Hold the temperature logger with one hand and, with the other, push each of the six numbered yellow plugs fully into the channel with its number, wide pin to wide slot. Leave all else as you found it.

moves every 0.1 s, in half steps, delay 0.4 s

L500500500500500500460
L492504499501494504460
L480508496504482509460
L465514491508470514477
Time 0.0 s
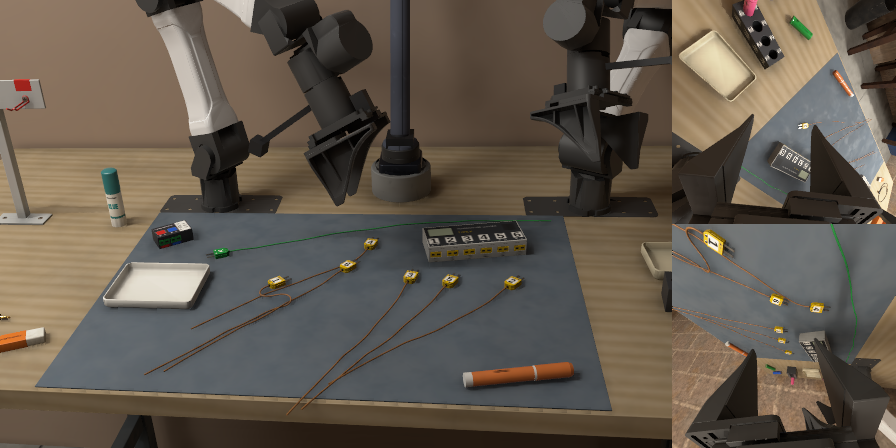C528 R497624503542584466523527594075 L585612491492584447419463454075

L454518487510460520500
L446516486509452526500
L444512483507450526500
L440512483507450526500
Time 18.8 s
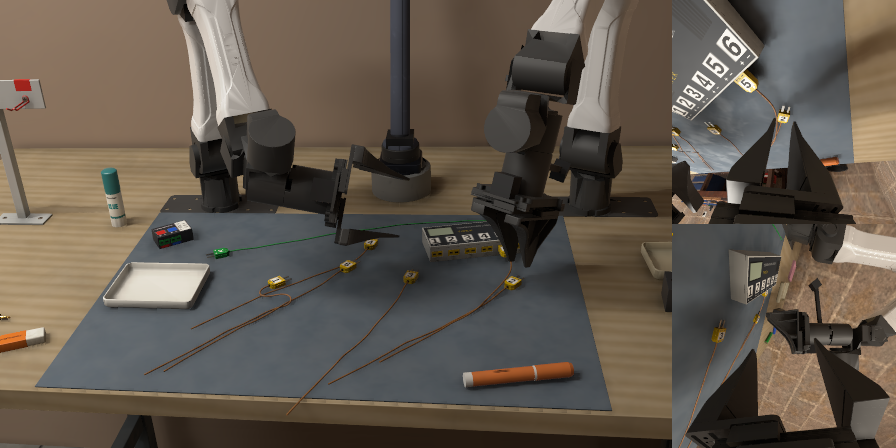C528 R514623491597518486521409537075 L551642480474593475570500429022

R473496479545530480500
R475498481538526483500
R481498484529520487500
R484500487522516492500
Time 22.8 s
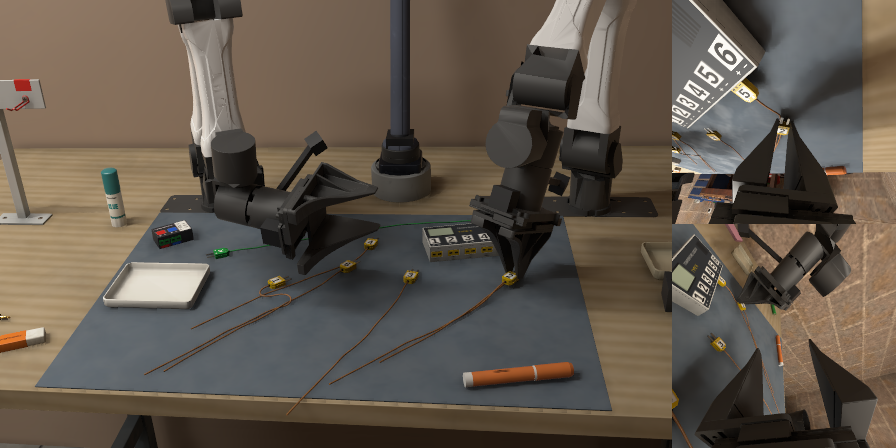C528 R508619483591508459497403474040 L550644481470593479570507429015

R503498494 L455460504531474551500
L455464504531474551500
L458472508535474549500
L459474511537474550500
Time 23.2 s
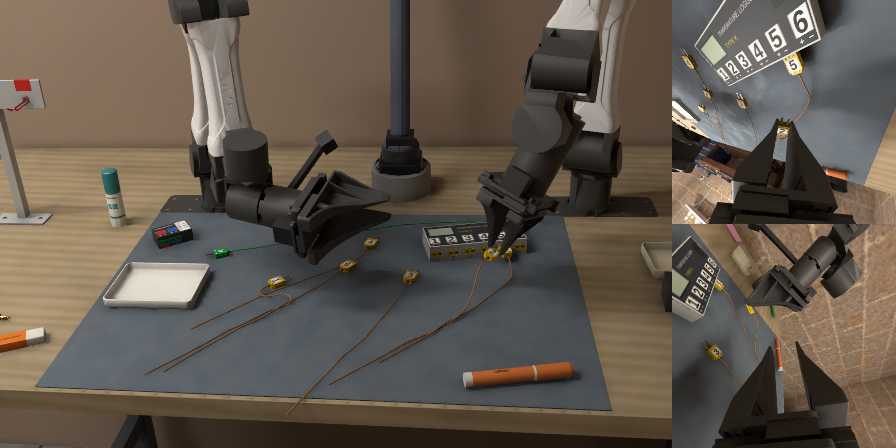C528 R511619483591508459497403475030 L542635483446584491574542447015

L460472509537474550500
L460474507535472549500
L460474509534474547500
L461472511534476547500
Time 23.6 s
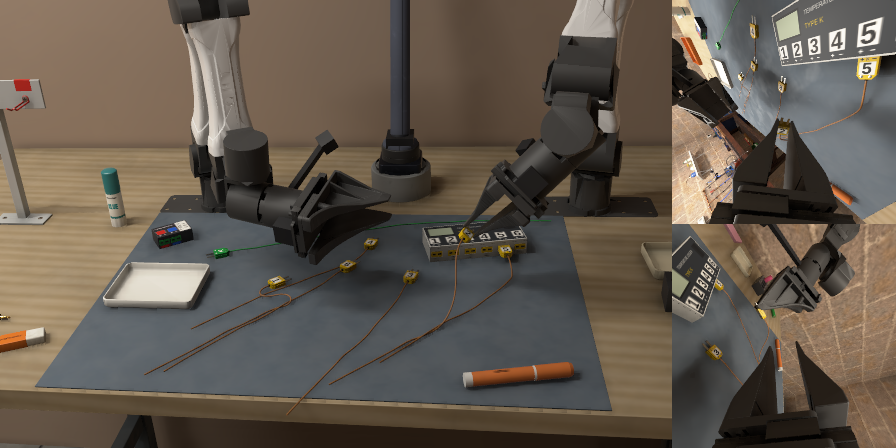C528 R511619483591508459497403475030 L533628483422563495561574472015

L463470511532478547500
L468480516529484540500
L474488518527486531500
L482490511520488522500
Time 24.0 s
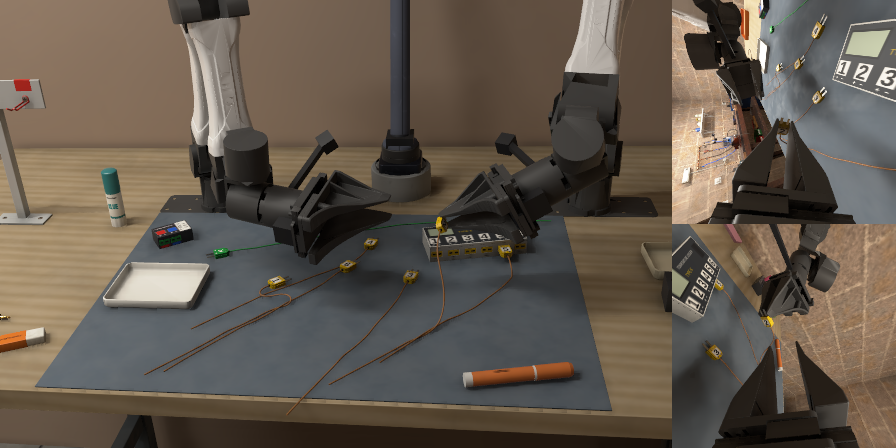C528 R511619483591508459497403475030 L525624484408537490537593502015

L488492508513492517500
L493498505508496510500
L497504506
hold
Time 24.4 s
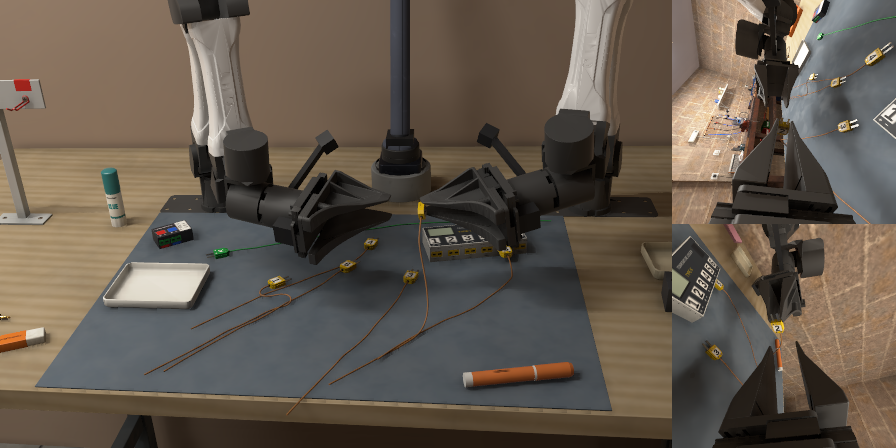C528 R511619483591508459497403475030 L519619485403514482510597522015

hold
hold
R516500493503508496500
R529504489503514493500
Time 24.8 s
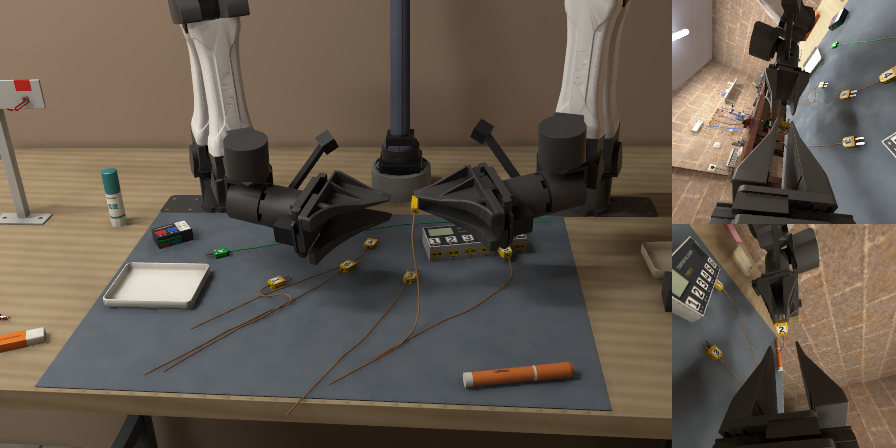C528 R511619483591508459497403475030 L518618486402509480504596526015

R538506491505514493500
R536508493505512495500
R530504493503508496500
R522502492
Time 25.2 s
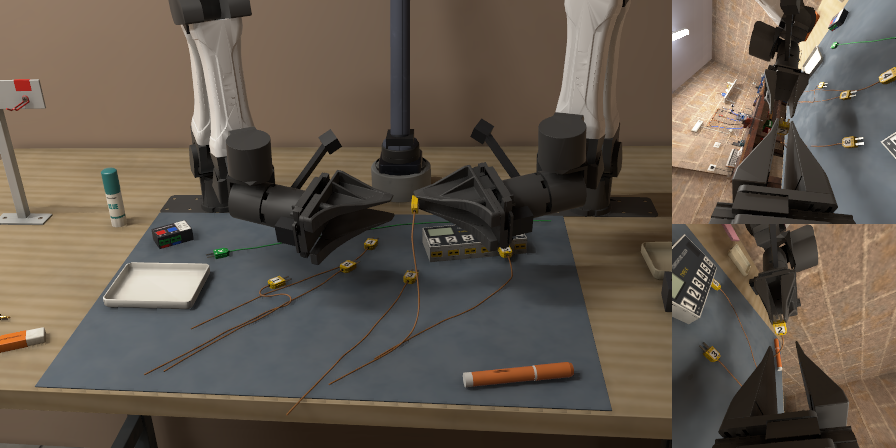C528 R513618482589506456494403475030 L518618486402509481504596526015

hold
hold
hold
hold
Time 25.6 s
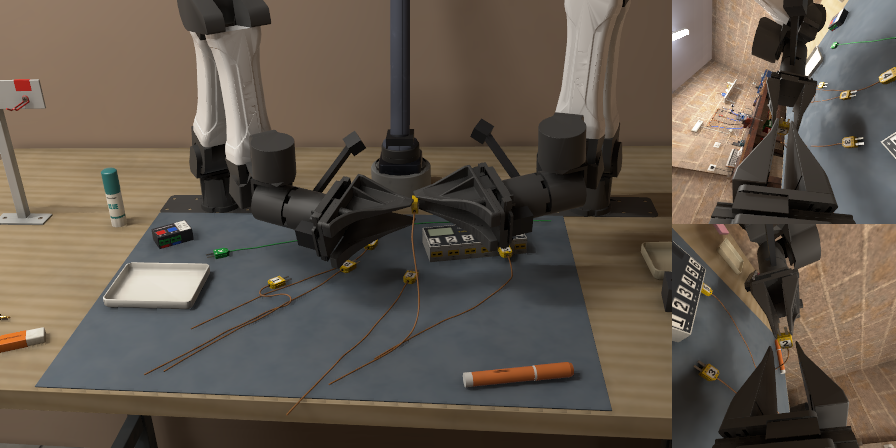C528 R519620481587506451491405472030 L518618486402509481504596526015

hold
R503492496499500496500
R502490498
R502490502499498496500
R502490502
hold
R502492502498498498500
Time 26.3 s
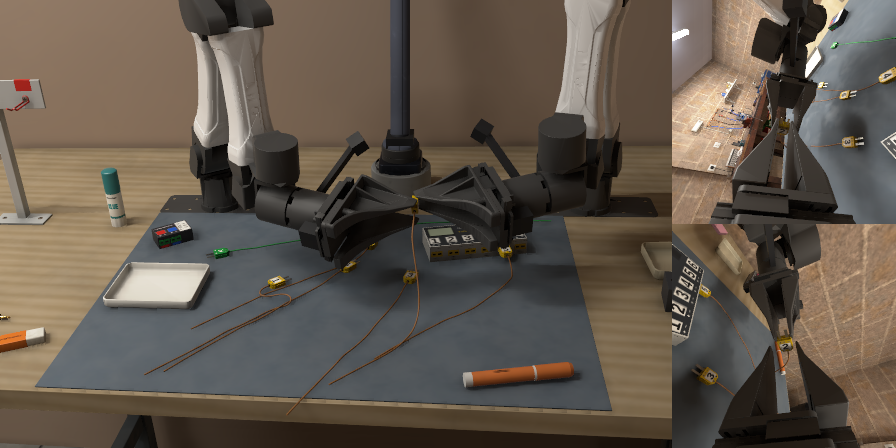C528 R519619481587505452490405472030 L518618486402509481504596526015

hold
hold
hold
R502492502498498498470
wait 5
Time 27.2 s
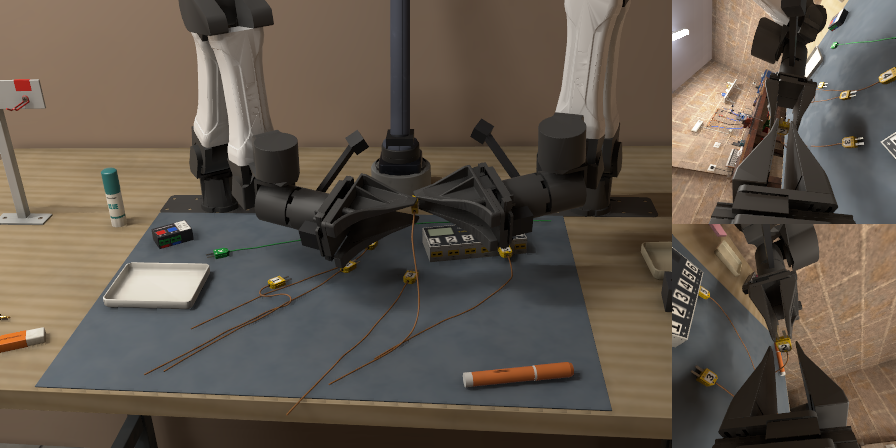C528 R519619481587504452489405472015 L518618486402510481504596527015

L500504502502498500540
L500504502502498500540
L500504502502498500540
L500504502502500500528
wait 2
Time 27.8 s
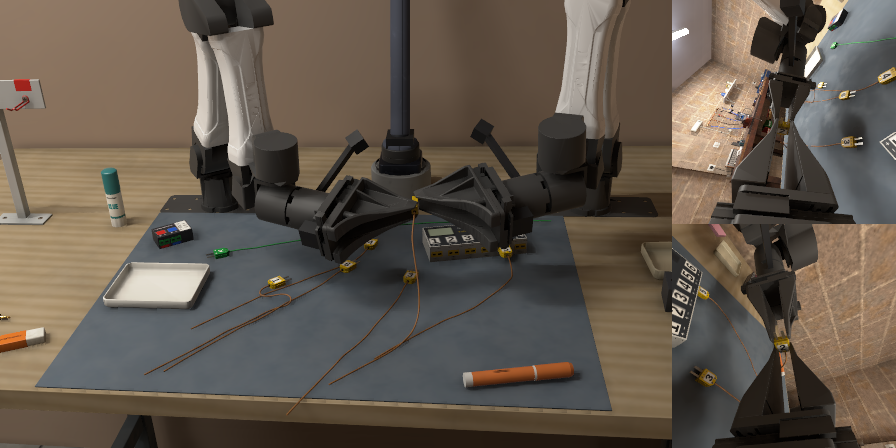C528 R519619481587504452489405472015 L518618486402509480504596527036

hold
hold
L513502505500500498500
L541498508498500498500
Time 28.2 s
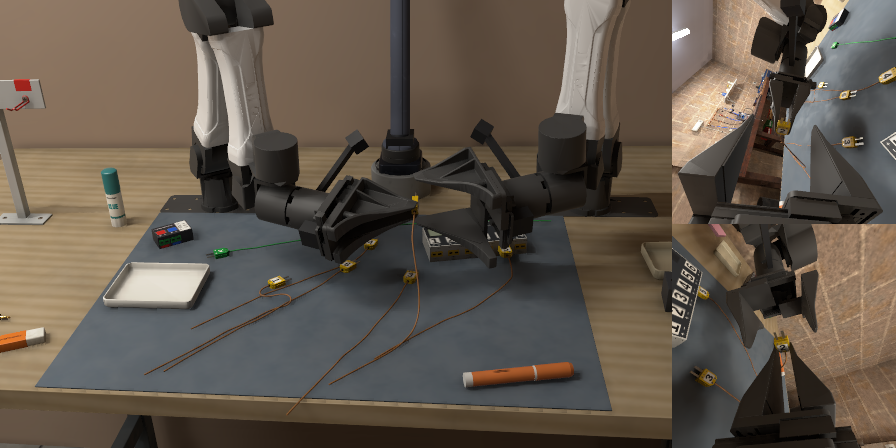C528 R519619481587504452489405472015 L518618486402509480504596526075

R494496509500496502500 L557498509485502491500
R483498517498494510500 L551504501465504479500
R484504521498492524500 L535512496451508470500
R497514516494488542500 L524512492445510467500
R512522510494484554500 L520510490441512468500
R522518504493482558500 L522510492440514470500
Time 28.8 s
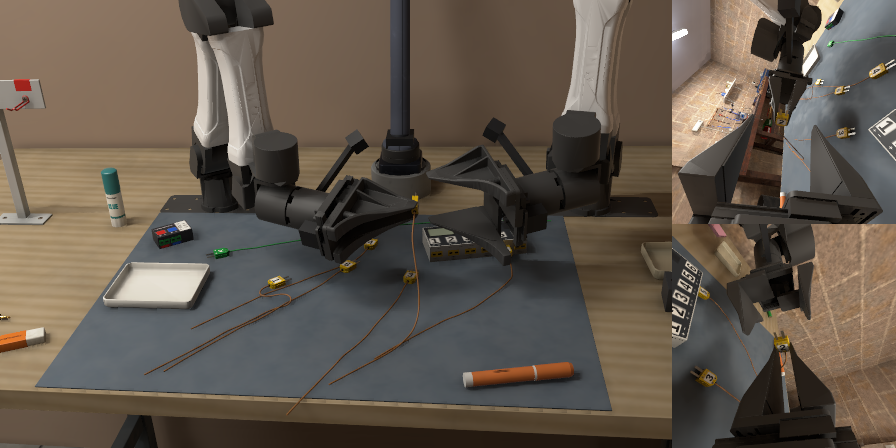C528 R518619482588506453491405472015 L525618486403512480508598520075

R529512506491482559500 L528512493443516469500
R530510502488482561500 L533512498443520469500
R529508497489482559500 L538510503443522469500
R529510495489484559500 L545514509443524469500
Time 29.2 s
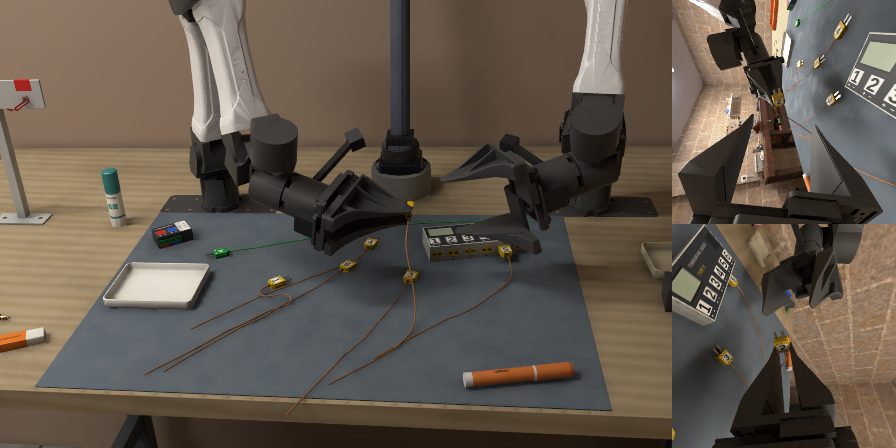C528 R518624484586531459522406474015 L530622486406526480530594483075

R529520497490484561500 L548512513444526471500
R526530501494484564500 L549512519446530472500
R524530501494484564500 L552512526446532472500
R524528501494484562500 L555512531446534473500
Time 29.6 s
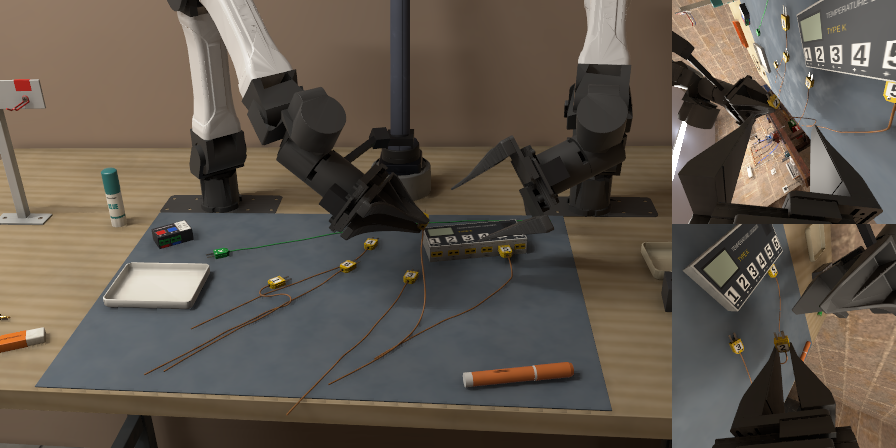C528 R524627485571563467561422484015 L537626488410539482542572445075

R522526502495484558500 L556512537450536476500
R520528504496486554500 L559514544451538479500
R517530505495488548500 L553518545457538482500
R515532505496488544500 L541524542464534485500
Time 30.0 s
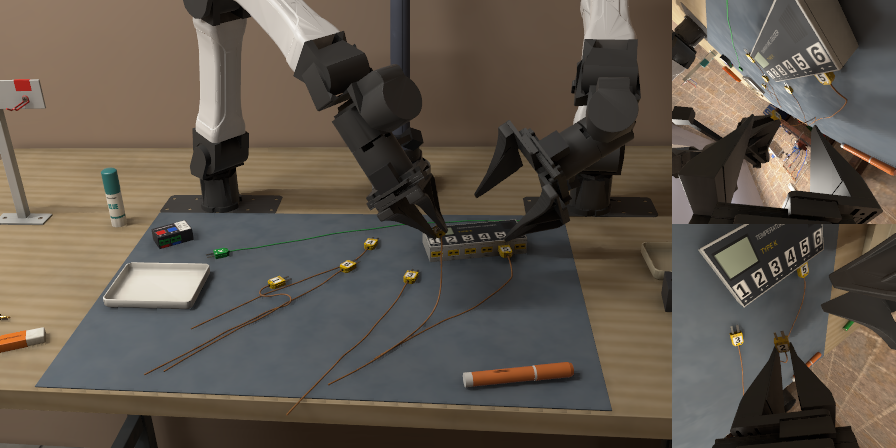C528 R529632485542585469589454495015 L547630494414550486536539416075

R511536508498490534500 L522532537476524489500
R506544511498494522500 L503536527
R501546514499496514500 L495532515499504496500
R499542514
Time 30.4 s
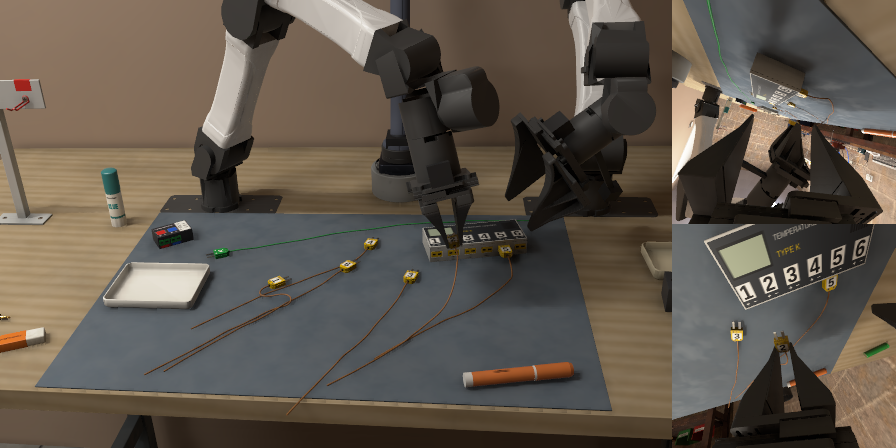C528 R533637485514594469599486504015 L557633502418557491515506401075

R496536511 L500510502498500498500
R495528507
hold
hold
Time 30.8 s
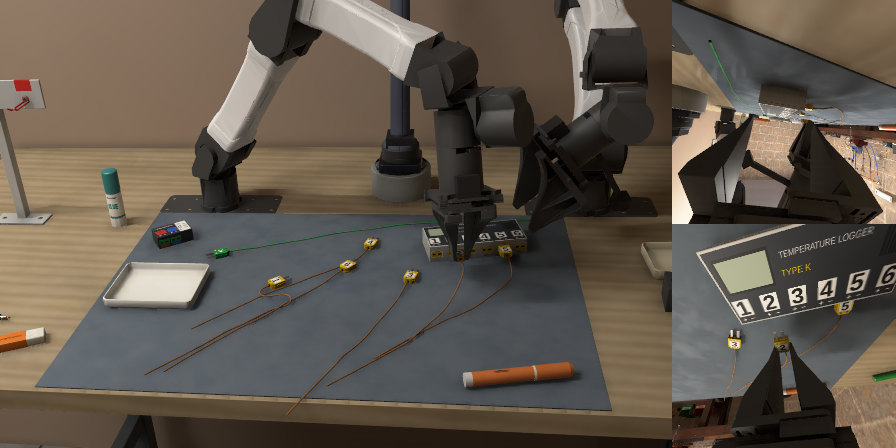C528 R535642487504595468600498508015 L558638506419559494507498400075

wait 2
L491508502503500496500
L481512503
L481518503503498496500
L487524502
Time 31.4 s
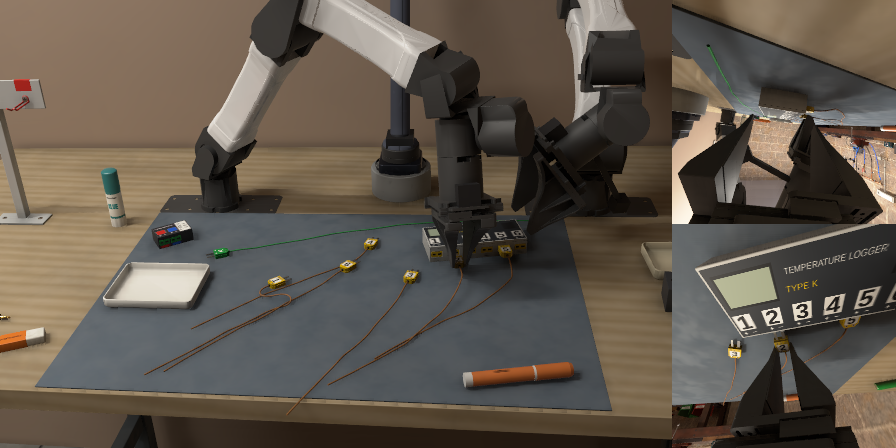C528 R534645488503595468600499508015 L558638506419559493507497400075

L493524503
L498522502
L502514500
hold
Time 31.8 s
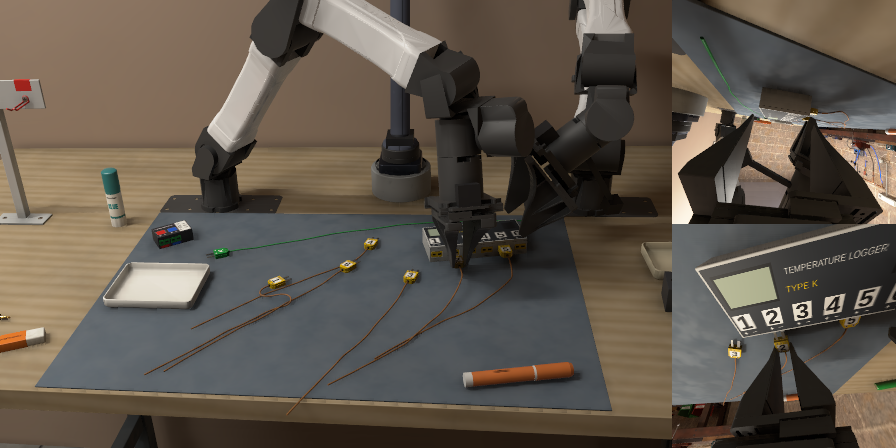C528 R534645488503595468600499508015 L554640506420560494507499400075

hold
hold
L502508500
hold
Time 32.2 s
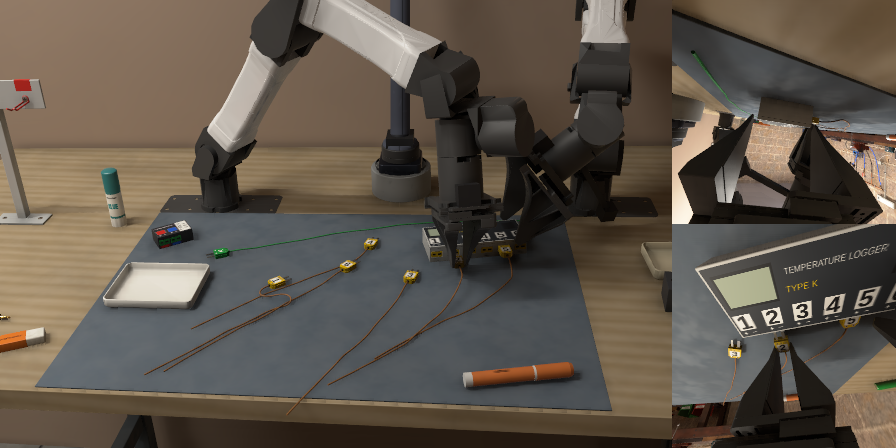C528 R534645488503595468600499508015 L554642507420560494507499400075

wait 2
L502508500502500498500
L502508502502502498500
L502508502502504498500
L502506502
L500504502502502498500
L500500502
hold
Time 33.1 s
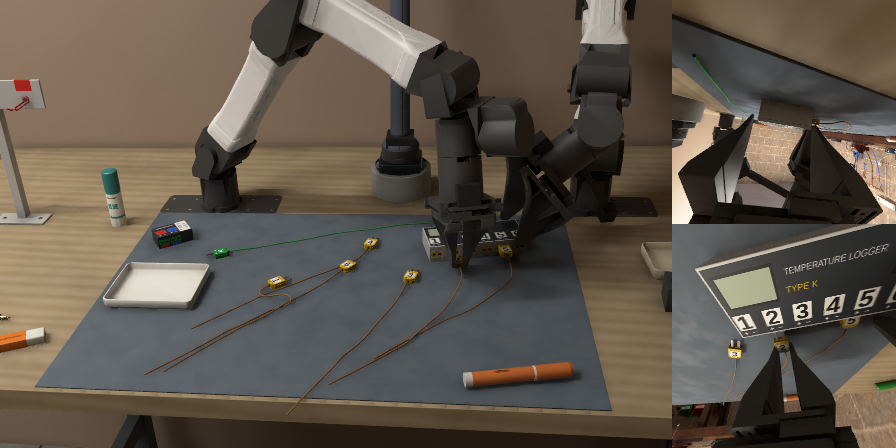C528 R534645488503595468600499508015 L554643507421560495507500400075

hold
hold
L500500500500500500460
L500500500500500500460
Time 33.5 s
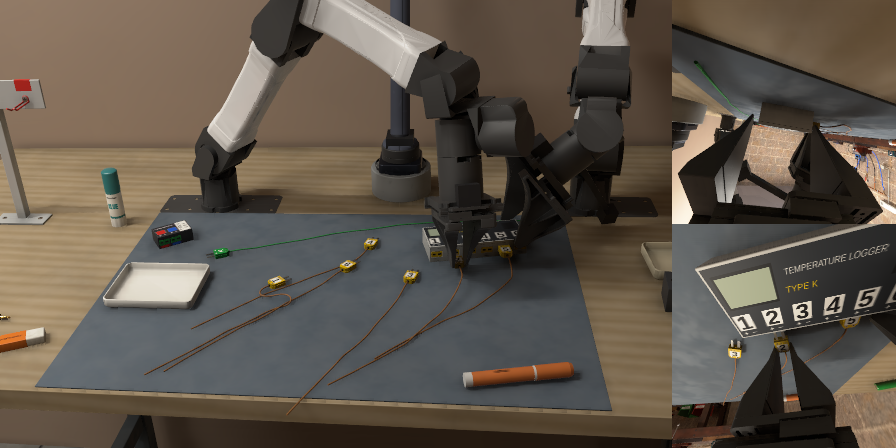C528 R534645488503595468600499508015 L554644507421561496506501400075

L500500502502500500460
L500500502502500500490
L500500502500502500490
L500500502500502500490
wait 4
R497516506501502504500
R496518511503502505500
R493518515505502507500
R490518519506502509500
hold
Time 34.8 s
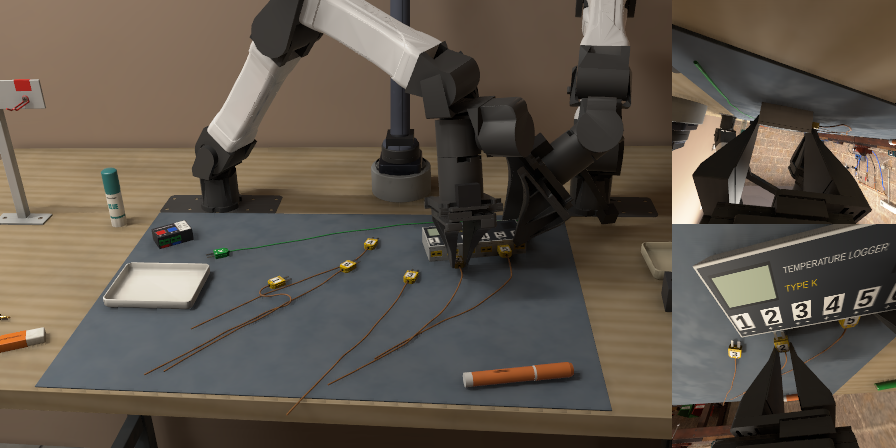C528 R534645488503595468600499508015 L554644507421561496506501400060

hold
hold
hold
hold
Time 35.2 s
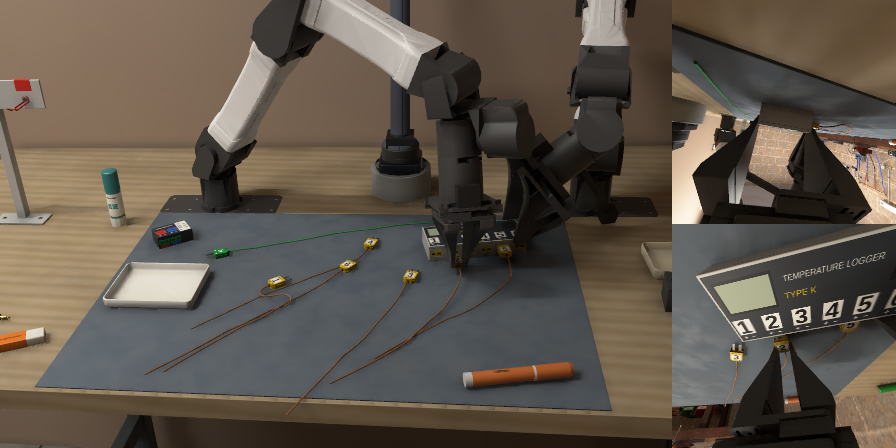C528 R534646490501596470600501507015 L554644507421561496506501400060

R499506504502502502500
R500504502500504500500
R502502500500504500500
R504500503500504498500
R505500505 L500500500500500500500
R508500512500498500500
R505498517502496500500
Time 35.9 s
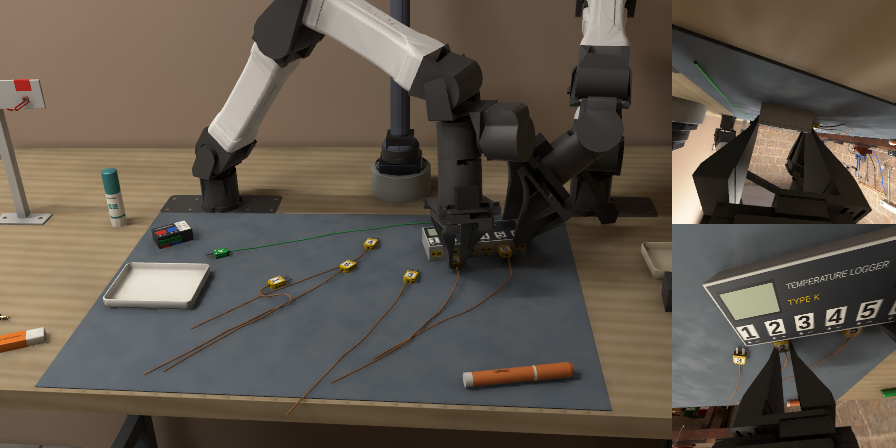C528 R533646490501596471600501506015 L554644507421561496506501400060

R502494523506496499500
R501492525
R501490527
R501488529506496499500 L503502496498498498500
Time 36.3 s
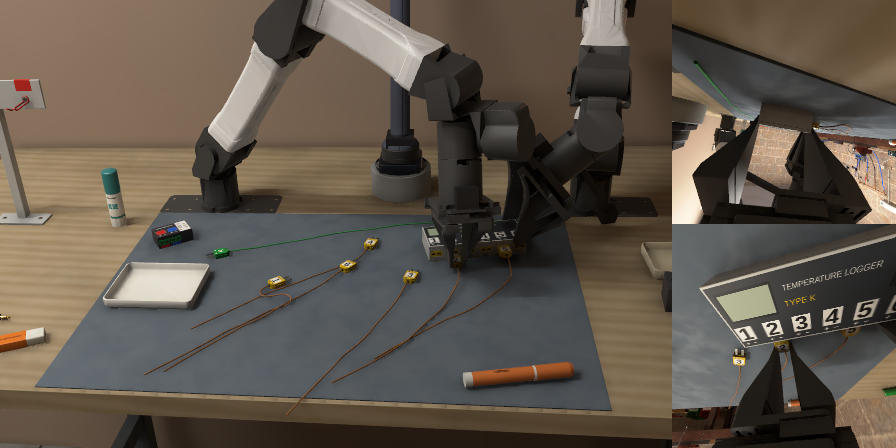C528 R534646490501596470600501505015 L554644507421561496506501400060

R500486531508496500500 L506504491497496495500
R502484533 L511508486497494493500
R502482533 L511508484495494493500
R502482533 L512506482493494493500
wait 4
R504490521504496499500 L509506485495494493500
R504496511502498500500 L508504487495496495500
R503496517504496501500 L506504491497496495500
R503492525506496499500 L505504493499498496500
R503490529508496500500 L503504496500498498500
R501488529 L502502498
R501486529 L505504495
R502484531508494500500 L508508489499494494500
R502482533 L511508484495494493500
R502480533 L514508480494492491500
R502478533509496498500 L514508480
hold
hold
hold
